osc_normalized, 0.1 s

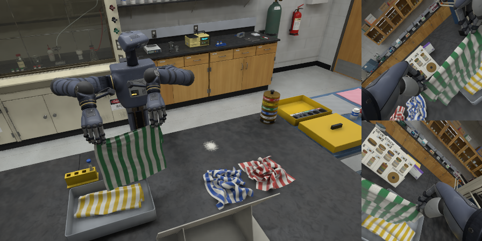R 730 -264 354, 19 0 -98, 98 4 19, 0, tips 16 38 125, 23 50 125, 4 50 125, -13 47 121, -28 49 109. L 698 -36 352, 19 -4 -98, -96 20 -20, 0, tips 16 -40 125, 22 -53 126, 5 -51 126, -13 -47 122, -28 -49 109. Base. Camera 1560 -207 899, -81 28 -52, 35 93 -5

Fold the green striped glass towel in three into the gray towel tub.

[-0.002, -0.004, -0.001, 0.000, 0.000, 0.000, 1.00, 0.000, 0.000, 0.000, 0.000, 0.000, 0.000, 0.000, 0.000, 0.000, 0.000, 0.000, 0.000, 0.000, 0.000, 0.000, -0.001, -0.004, 0.002, 0.000, 0.000, 0.000, 1.00, 0.000, 0.000, 0.000, 0.000, 0.000, 0.000, 0.000, 0.000, 0.000, 0.000, 0.000, 0.000, 0.000, 0.000, 0.000, 0.000, 0.000, -0.076]
